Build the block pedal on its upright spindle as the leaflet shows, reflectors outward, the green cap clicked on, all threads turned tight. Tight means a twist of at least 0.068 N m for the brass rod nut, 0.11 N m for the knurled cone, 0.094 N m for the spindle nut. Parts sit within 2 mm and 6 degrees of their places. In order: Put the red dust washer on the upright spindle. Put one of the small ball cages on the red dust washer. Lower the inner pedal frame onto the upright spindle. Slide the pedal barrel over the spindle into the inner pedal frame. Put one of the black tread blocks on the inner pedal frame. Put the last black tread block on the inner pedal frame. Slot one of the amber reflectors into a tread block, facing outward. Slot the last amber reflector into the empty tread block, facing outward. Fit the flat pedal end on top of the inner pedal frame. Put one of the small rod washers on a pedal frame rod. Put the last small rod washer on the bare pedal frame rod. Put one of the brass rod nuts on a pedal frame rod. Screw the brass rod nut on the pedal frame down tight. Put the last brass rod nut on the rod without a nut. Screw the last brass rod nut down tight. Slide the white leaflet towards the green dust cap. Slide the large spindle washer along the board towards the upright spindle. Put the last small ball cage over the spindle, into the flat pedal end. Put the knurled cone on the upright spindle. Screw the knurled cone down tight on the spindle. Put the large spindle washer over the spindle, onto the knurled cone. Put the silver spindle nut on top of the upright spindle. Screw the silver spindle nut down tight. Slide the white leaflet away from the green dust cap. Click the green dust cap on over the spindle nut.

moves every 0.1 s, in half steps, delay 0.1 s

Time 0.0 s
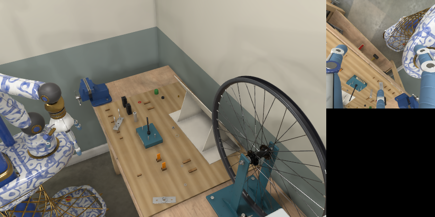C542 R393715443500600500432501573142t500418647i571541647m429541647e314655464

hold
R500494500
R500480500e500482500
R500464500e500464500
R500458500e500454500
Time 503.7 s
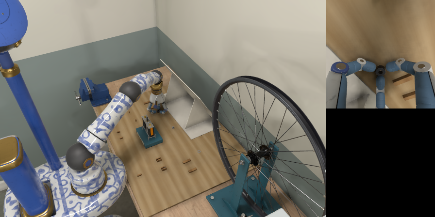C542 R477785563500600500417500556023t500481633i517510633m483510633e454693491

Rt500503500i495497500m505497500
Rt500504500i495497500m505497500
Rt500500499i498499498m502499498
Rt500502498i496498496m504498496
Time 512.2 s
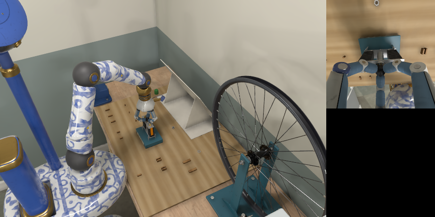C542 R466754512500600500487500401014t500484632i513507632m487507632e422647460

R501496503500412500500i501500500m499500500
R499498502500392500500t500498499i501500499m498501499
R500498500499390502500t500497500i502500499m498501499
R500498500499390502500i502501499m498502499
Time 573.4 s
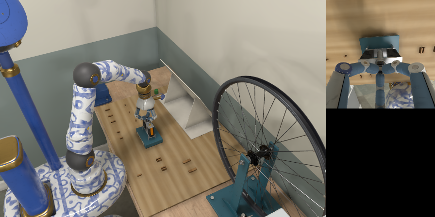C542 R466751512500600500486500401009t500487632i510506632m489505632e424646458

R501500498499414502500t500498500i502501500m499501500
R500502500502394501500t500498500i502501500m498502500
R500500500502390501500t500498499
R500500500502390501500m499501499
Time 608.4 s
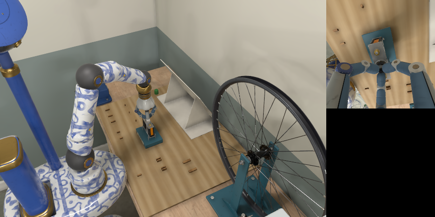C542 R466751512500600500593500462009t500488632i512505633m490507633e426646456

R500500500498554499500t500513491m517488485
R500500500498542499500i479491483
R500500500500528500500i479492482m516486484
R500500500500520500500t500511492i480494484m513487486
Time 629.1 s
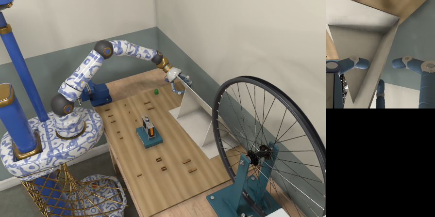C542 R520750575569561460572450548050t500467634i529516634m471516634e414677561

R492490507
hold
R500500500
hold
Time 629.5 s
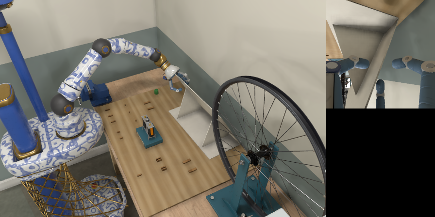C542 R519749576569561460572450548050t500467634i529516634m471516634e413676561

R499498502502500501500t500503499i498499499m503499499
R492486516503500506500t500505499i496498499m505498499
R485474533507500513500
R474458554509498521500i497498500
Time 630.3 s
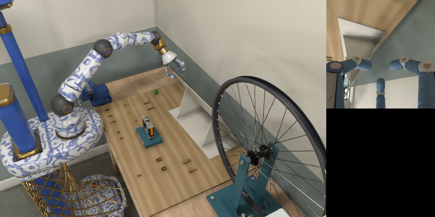C542 R510736593554578469581462544040t500472633i524514633m476514633e415676559

R432508561517498532500
R425544540517496532500
R426570520517496532500
R425580510517498532500
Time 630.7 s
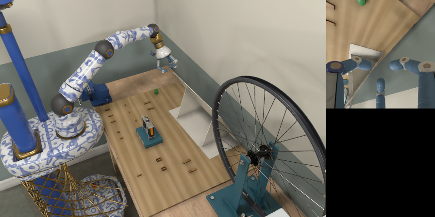C542 R496740605536591480587475543040t500472633i524514633m476514633e416679560

R426582508516498533500
R427586509516498533500
R437586508517498532500
R453584504516498529500
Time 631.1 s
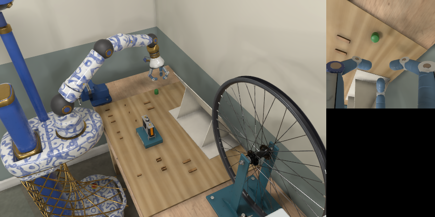C542 R478760608512599493590492543040t500472633i524514633m476514633e418675555

R472580501515498524500
R488564498510498516500
R496544498
R498522499
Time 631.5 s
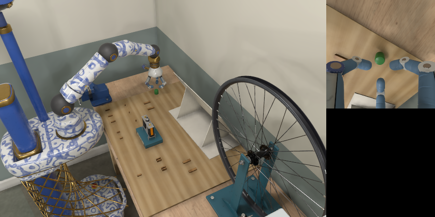C542 R474772608500600499590500543040t500472633i524514633m476514633e422678553

R500508500
hold
hold
R498518499
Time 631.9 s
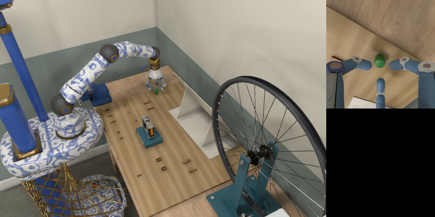C542 R474774608500600500590500543040t500472633i524514633m476514633e423680553

R496534498
R496540498
R498534499
R500520500502498501500
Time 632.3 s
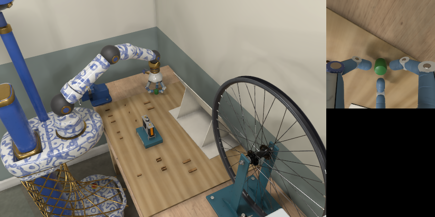C542 R474782608500600500590500543040t500472633i524514633m476514633e424683555

R500508500
R500500500500500500500
hold
hold
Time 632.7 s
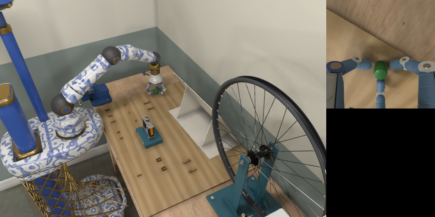C542 R474783608500600500590500544040t500472633i524514633m476514633e425683555

Rt500503500i497498500m502498500
Rt500505500i495497500m504497500
Rm504497500
Rt500504500i495497500m504498500
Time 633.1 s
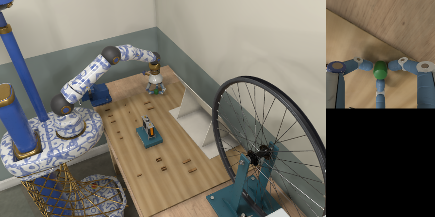C542 R474783608500600500590500544032t500476633i520512633m479512633e425683555

Rt500503500i495497500m505498500
Rt500503500i495497500m505498500
Rt500503500i495497500m504498500
Rt500499499i499499499m501499499
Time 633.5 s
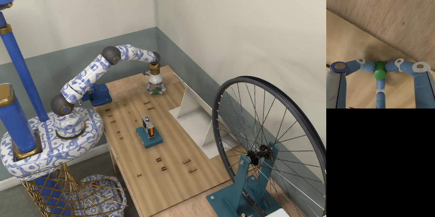C542 R474783608500600500590500544024t500479633i516509634m483510633e425683555

Rt500503497i494496495m506497496
Rt500507495i489494491m511494492
Rt500510494i486492489m514492490
Ri487493491m513493491
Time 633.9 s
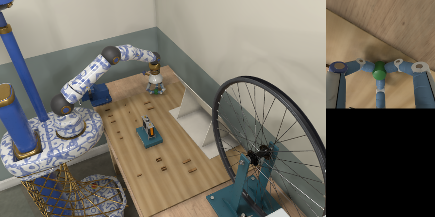C542 R474783608500600500590500544021t500480631i515508632m484509631e425683555

Rm512493492
hold
hold
R499478497
R498456490
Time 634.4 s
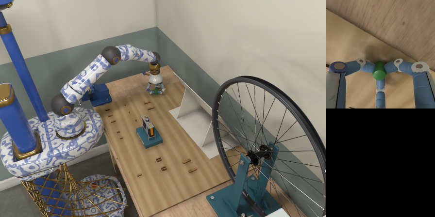C542 R474783608500600500590500544021t500480631i515508632m484509631e425683555

R497444462
R499442434
R497450410
R495458398
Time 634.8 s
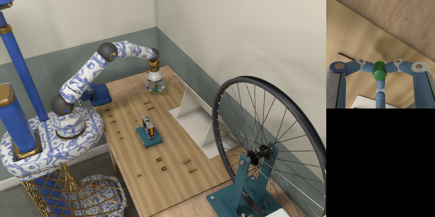C542 R474771599500600500590499544021t500480631i515508632m484509631e421671545

R494464395e483446430
R495464393
R495466393
R494464395
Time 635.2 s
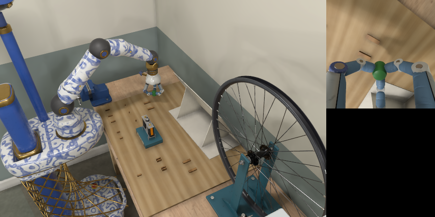C542 R473764579501600500590499544021t500480631i515508632m485509631e417662534

R494464395499502502500
R495466393
R494466395
R496464396499500502500
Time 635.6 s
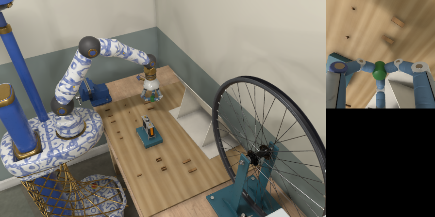C542 R472757557501600500590499543021t500480631i515508632m485509631e410653522

R496464396
R496466396
R494466395
R495466398
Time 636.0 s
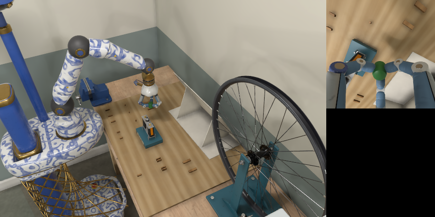C542 R471749532500600500590499544021t500480631i515508632m485509631e400647512

R495470410
R498474422m512492491
R498480443
R498488461
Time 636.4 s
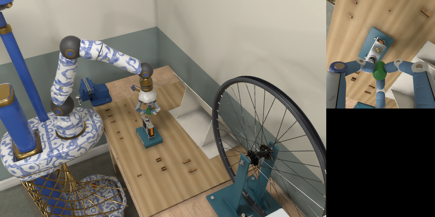C542 R470743514500600500590500544021t500480631i515508632m484509631e396645508

R499494481
hold
R500500500
hold
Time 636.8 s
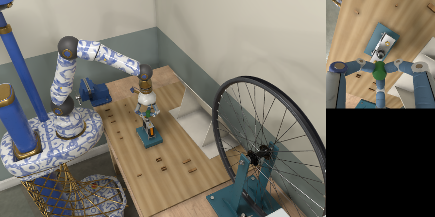C542 R470742510500600500590500544021t500480631i515508632m484509631e396645507

hold
R494508508
R485518515
R486524513
R491526509
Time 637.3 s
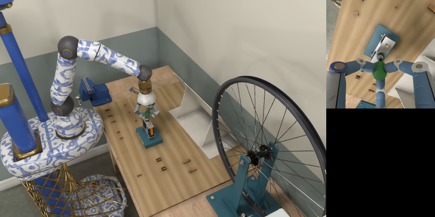C542 R468744512500600500590500544021t500480631i515508632m484509631e395645508

R498518504
hold
hold
Ri486494491m511491491
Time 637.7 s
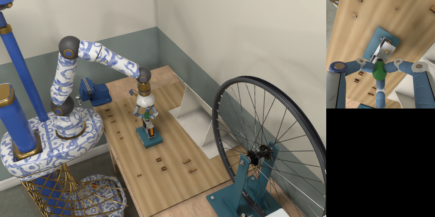C542 R467747513500600500590500544021t500480631i515508632m484509631e396645508

hold
R500504500
R500508500
R500512500
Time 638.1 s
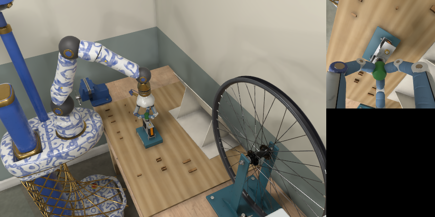C542 R467748513500600500590500544021t500480631i515508632m484509631e396645508

R500512500
R500512500
R500510500
R500510500
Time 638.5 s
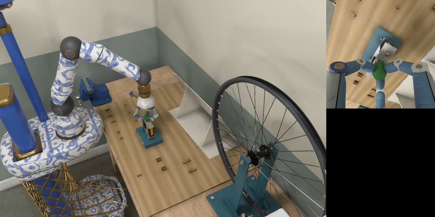C542 R467751513500600500590500544021t500480631i515508632m484509631e398646508

R498512499
R498512499
R499512502
R499512502
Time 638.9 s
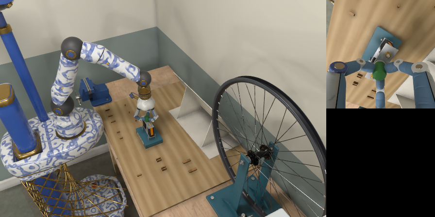C542 R467752513500600500590500543021t500480631i515508631m484509631e399646508

R500500500
Rt500509496i488493492m513492492
hold
hold
hold
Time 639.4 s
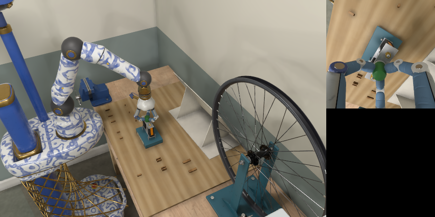C542 R467752513500600500590500543021t500480632i514508632m483509632e399646508

hold
R499498502
R499496502
hold
R499496502
hold
hold
R500500500
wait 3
Rt500505497i493495495m508495495
Rt500501499i499499499m502499499
Rt500499500i501500500m499500500
Rt500498500i501501500m499501500
Rt500498500i501501500m498501500
Rt500498500i502501500m498501500
Rt500493500i508505500m493504500
Rt500492501i510506500m492505500
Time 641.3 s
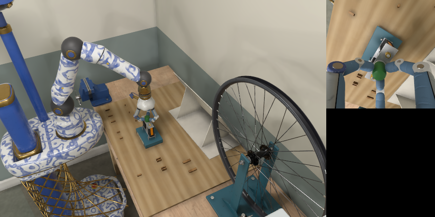C542 R467752513500600500590500544026t500477632i516509632m481510632e399646508

hold
Rm496503501
hold
hold
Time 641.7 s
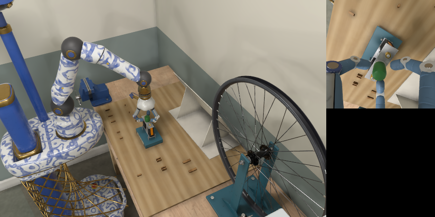C542 R467752513500600500590500544045t500469633i526515632m473515632e399646508

R500492500
R499476502
R496456500
R487436495
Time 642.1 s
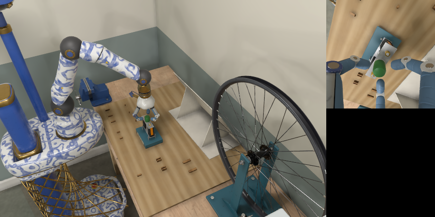C542 R467748513500600500590500544046t500469633i526515632m473515633e396645508

R475424487
R458422480
R448428475
R444432473
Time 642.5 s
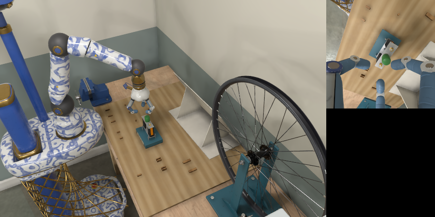C542 R459732509501600500590499544046t500469633i526515632m473515633e382641509

R446438474501500503500
R451448477
R460458481
R473470486
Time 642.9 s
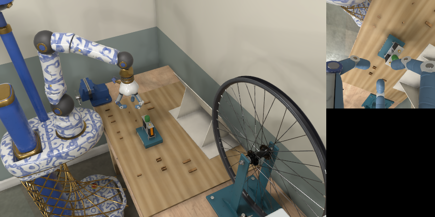C542 R450721505500600500590500544046t500469633i526515632m473515633e372639510

R484480492
R493490496
hold
hold
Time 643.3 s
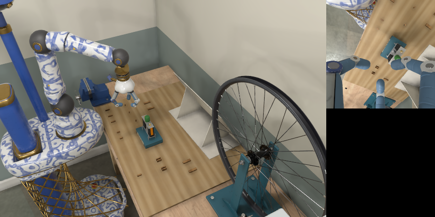C542 R447718503500600500590500544046t500469633i526515632m473515633e367639511

hold
hold
hold
hold
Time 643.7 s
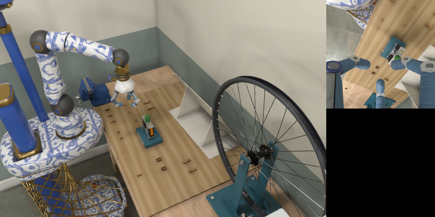C542 R447718503500600500590500544046t500469633i526515632m473515633e368639511

hold
hold
hold
hold
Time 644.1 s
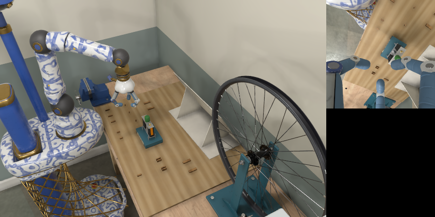C542 R447718503500600500590500544046t500469633i526515632m473515633e368639511

done
